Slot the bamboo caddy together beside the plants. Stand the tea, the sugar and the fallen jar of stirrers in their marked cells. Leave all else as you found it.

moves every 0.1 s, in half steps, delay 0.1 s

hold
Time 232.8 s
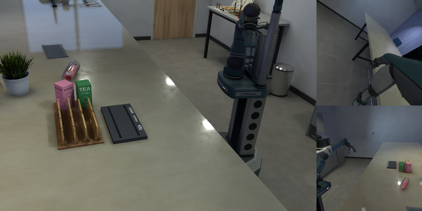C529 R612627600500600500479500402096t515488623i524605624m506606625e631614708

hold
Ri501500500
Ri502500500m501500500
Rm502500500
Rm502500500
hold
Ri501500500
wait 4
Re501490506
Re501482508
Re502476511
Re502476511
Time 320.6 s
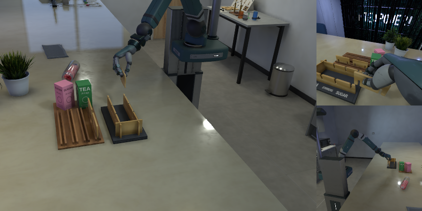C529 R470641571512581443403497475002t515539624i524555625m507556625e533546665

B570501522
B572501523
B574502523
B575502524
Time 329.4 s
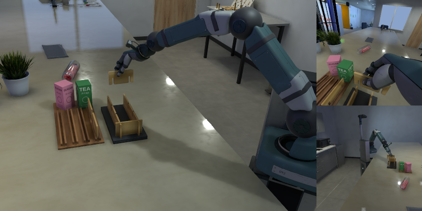C529 R465631555448584485470499596002t514539625i524555625m506556625e569557487

hold
hold
R500500500
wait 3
R494516498
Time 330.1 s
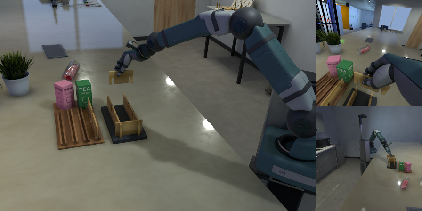C529 R465631555448584485470499596002t515539625i524555625m507556626e569557487

R488534499
R481548499
R480552500500498500500
R483546500
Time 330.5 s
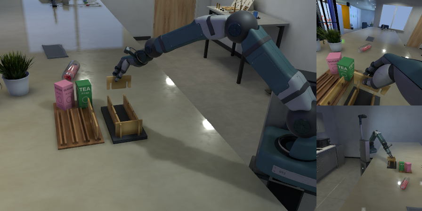C529 R462639555448584484470499595002t515539625i524555625m507556626e566560488

R487534501499500502500
R493518500
hold
hold
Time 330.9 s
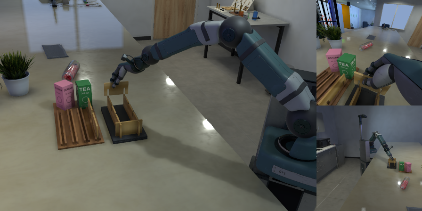C529 R459645555447583483470500595002t515539625i524555625m507556626e563565490

hold
R500502500
R502506501498500499500
R503510500497500498500
R503512500497500498500
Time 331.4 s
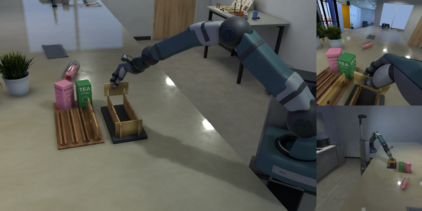C529 R460646555448584483470500595002t515539625i524555625m507556626e563565490

R502512501
R500512500
R500510500500500500500
R500510500
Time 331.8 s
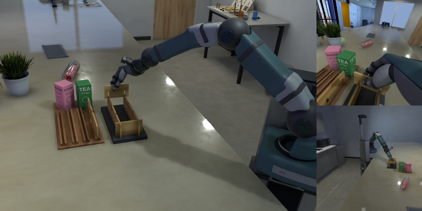C529 R460649555449584482470502595002t515539625i524555625m507556626e562567491

R502510501
R500512500
R500512500
R500512500
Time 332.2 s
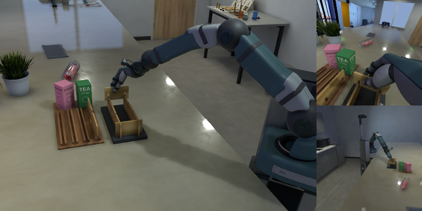C529 R460651555449584482470502595002t515539625i524555625m507556626e561568491

R501510498t502509497m500495497
R501510498
R500510500
R500512500
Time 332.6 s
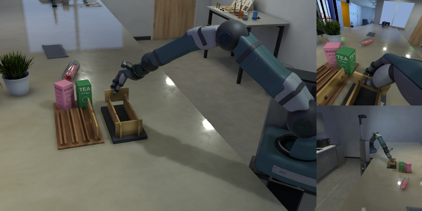C529 R460653555449584482470502595002t515539625i524555625m507556625e561568491

R500510500
R500510500
R500510500
R500512500
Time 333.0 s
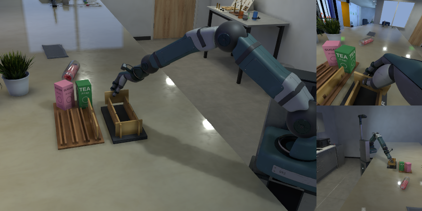C529 R460655555449584482470502595002t515539625i524555625m507556625e560569492

R500512500
R500512500
R500510500
R500510500
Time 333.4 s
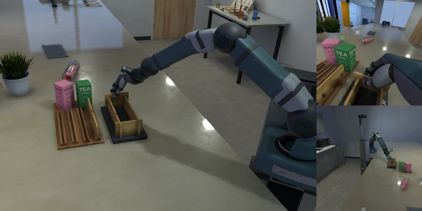C529 R460658555449584482470502595002t515539625i524555625m507556625e560571492

R500510500
R500512500
R500512500
R500512500
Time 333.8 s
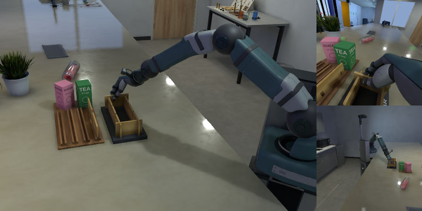C529 R459660555449584482470502595002t515539625i524555625m507556625e559572493

R500510500
hold
hold
Rt501513495i498495498m499494497
R500500500i498494498
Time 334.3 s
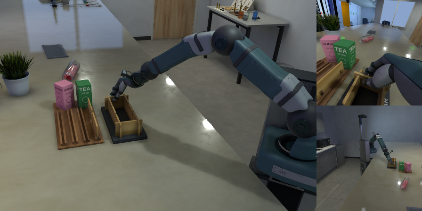C529 R459662555449584482470502595002t515539625i524555625m507556625e559573493

Rt500504499i500498499m500498499
Rt500498500i501501500m500501500
Rt500496500i501503500m500503500
Rt500495500i500505500m500505500
R500498500t500493500i500506500m500506500
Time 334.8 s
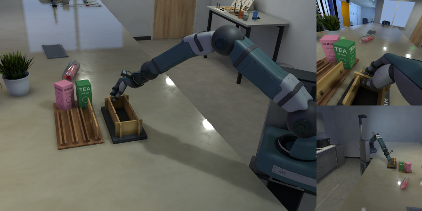C529 R459662555449584482470502595005t515537625i525556625m507557625e559573493

Rt500496500i499504500m500503500
hold
R500498500m499500500
R500482500
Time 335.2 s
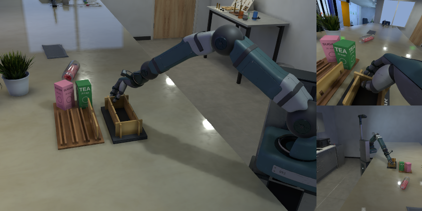C529 R459662555449584482470502595015t515531624i524562625m507562625e559573493

R500464500
R501456498
R501462498
R500476500
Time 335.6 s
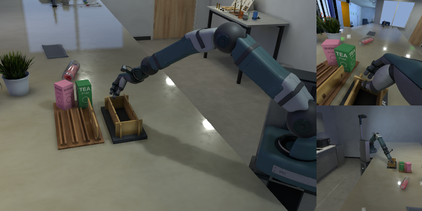C529 R460656555449584482470502595015t515531624i524562625m506562625e560570492

hold
hold
hold
R497498498505494496500t500499500i500501500m500501500
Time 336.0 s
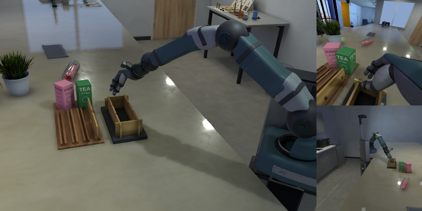C529 R459653555449584482470502595015t515531624i524562625m506562625e561568491

R491496496512486494500
R486494492517480490500
R483494490520476490500
R483494490523474489500
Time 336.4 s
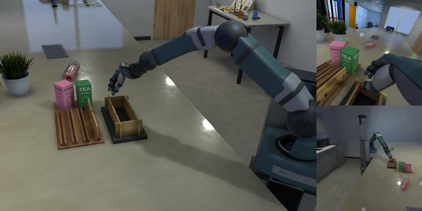C529 R458652554455588485460495591017t515531624i524563625m506563625e560569491

R483492490524472488500
R483492490524472488500
R481494489524474488500
R481492489525474489500
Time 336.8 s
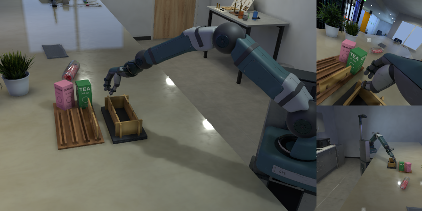C529 R454651552467594494440484578017t515530624i524563625m506563625e558571490

R481492489525474489500
R481492489525474489500
R483494490525474489500
R484494488525474489500
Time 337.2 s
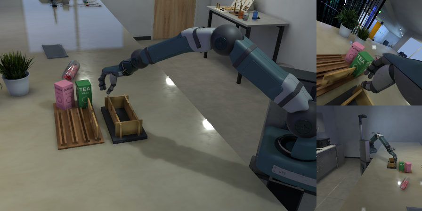C529 R451649551474596505426477563017t515530624i524563625m506563625e557571489

R484494488525476489500
R482494487525476489500
R482496487525476489500
R484494488525476489500
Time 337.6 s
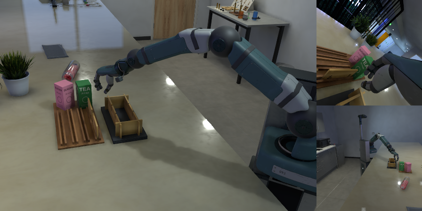C529 R447648549480596520413474541017t515530624i524563625m506563625e555573487

R484494488525476489500
R484494488525476489500
R482494487527476490500
R484494488527476490500
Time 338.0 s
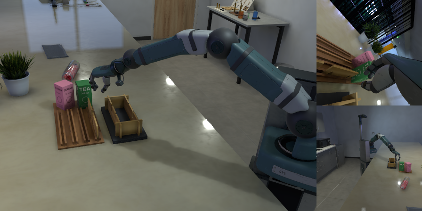C529 R444647547483593533406475522017t515530624i524563625m506563625e554574486

R484496488527476490500
R484496488528476488500
R484496488528476488500
R485496487527476490500
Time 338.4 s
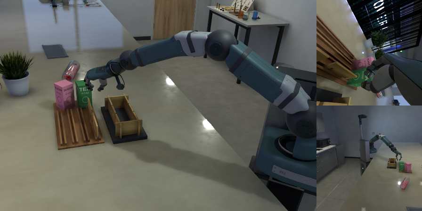C529 R441646546483586548402480500017t515530624i524563625m506563625e552575485

R487496488527478490500
R485498489527478490500
R485504489527478490500
R485520489529478491500
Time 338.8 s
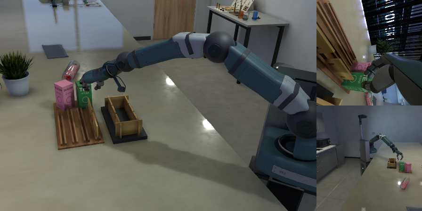C529 R438645544480576561402490481017t515530624i524563625m506563625e551576483

R485534489527478490500
R490546493519486494500
R495548496510492497500
R500534497
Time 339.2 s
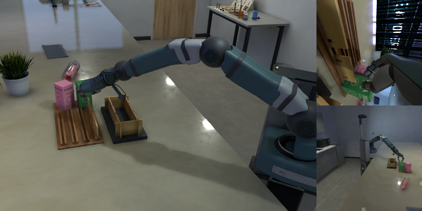C529 R435653542475567570406500467017t515530624i524563625m506563625e548581483

hold
hold
R500500500500500500500
R500502500
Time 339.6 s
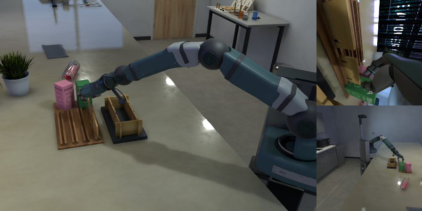C529 R435655542475566570406500467017t515530624i524563625m506563625e547581483

R501518498
R501534498498500499500
R501544498
R501538498497502500500
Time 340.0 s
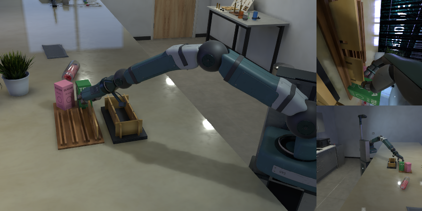C529 R435660542475567570406500467017t515530624i524563625m506563625e547583483

R503524500
hold
hold
Rt500506500i500496500m500496500
hold
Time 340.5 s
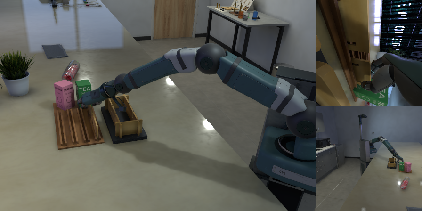C529 R435664542476568570405500467017t515530624i524563625m506563625e546586484

Ri500496500m500496500
R500500500t500505500i500495500m500496500
Rt500505500m500496500
Rt500505500i500495500m500496500
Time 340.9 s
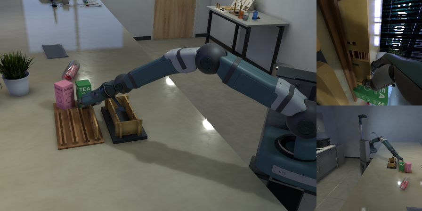C529 R435664542476568570405500467005t515537625i524557625m506557625e546586484

Rt500501500i500499500m501500500
Rt501505498i499498499m500499499
Rt501509496i499496498m500497498
Rt501510496
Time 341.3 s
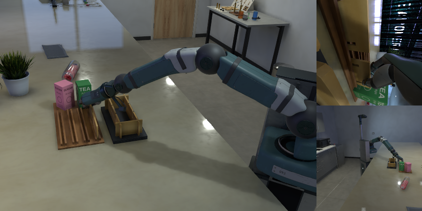C529 R435664542476568570405500467004t515538625i524556626m507557625e546586484

Rt501509497m499496498
hold
hold
R500474500
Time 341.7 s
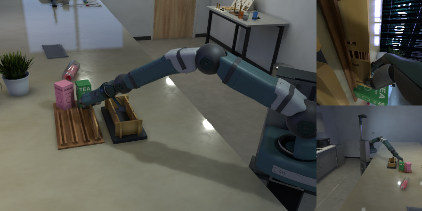C529 R435664542476568570405500467002t515539624i524556625m506556625e546586484

R501446498
R507420487500498500500
R514412471500496500500
R524424443500494500500
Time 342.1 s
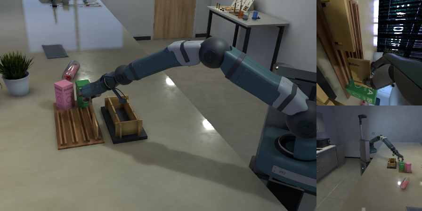C529 R436650539475567570406500466002t515539624i524556625m506556625e549576481

R533448420500492500500
R540472408500490500500
R543488403500488500500
R544496401500488500500
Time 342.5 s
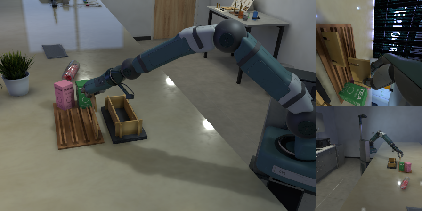C529 R443642523470567568408499460002t515539624i524556625m506556625e555564475

R543498400498488499500
R543500400498488499500
R543502400498486499500
R543500400500486500500
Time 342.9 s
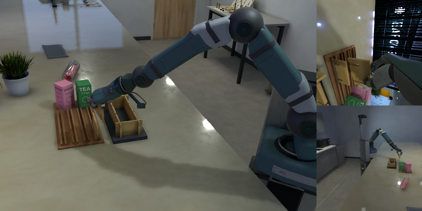C529 R452642503464567565412499452002t515539624i524556625m506556625e563554466

R542500397499486502500
R542500397499484502500
R544500398498484499500
R543498400498484499500
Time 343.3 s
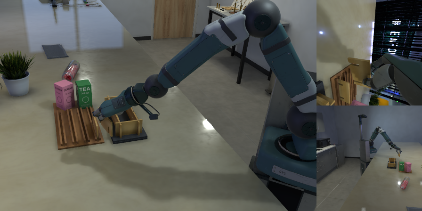C529 R462642479456567560419498442002t515539624i524556625m506556625e572545457

R541498399498482499500
R541500399500482500500
R542500397500482500500
R544500398500480500500
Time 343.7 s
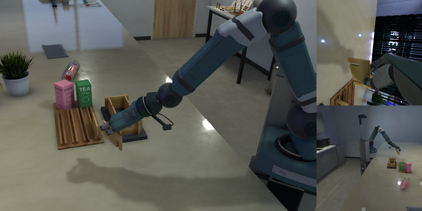C529 R470642460449567554426498433002t515539624i524556625m506556625e577542452

R544500398498480499500
R542500397497480500500
R542500397497480500500
R544500398500478500500
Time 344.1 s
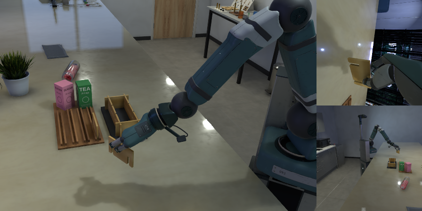C529 R478642439442567546437497423002t515539624i524556625m506556625e583539447

R544498398500478500500
R542498397500478500500
R542500397498478499500
R542500397498476499500t501508498i499495499m500496499
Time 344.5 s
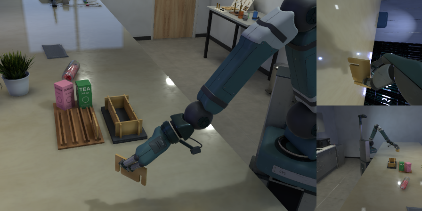C529 R487641418435567536450497413002t515539624i524556625m506556625e588538442

R545500397498476499500
R545500397499476502500
R545500397499476502500
R544500398498476499500
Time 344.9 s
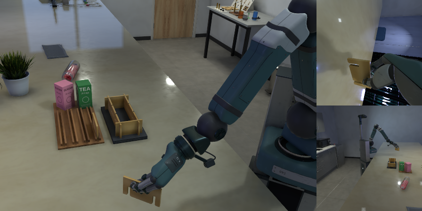C529 R497641395429567522467497406002t515539625i524555626m506556625e592537437

R540498403498478499500
R533498420498482499500
R525500442498488499500
R515500466498492499500
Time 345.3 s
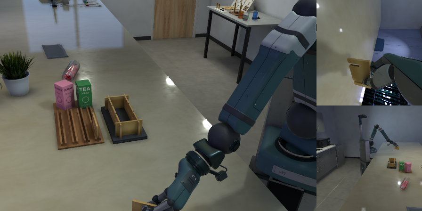C529 R503641379427567514479497402002t515539625i524555626m506556625e593537434

hold
hold
hold
B500500501
B497500506
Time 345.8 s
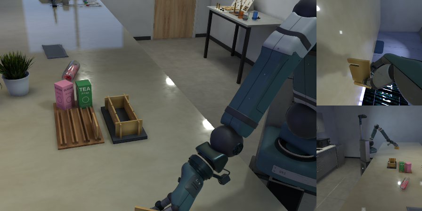C529 R504641376427567512481496402002t515539625i524555626m506556625e593538433

B493500515
B487500525
R503498502 B481500533
B476499541
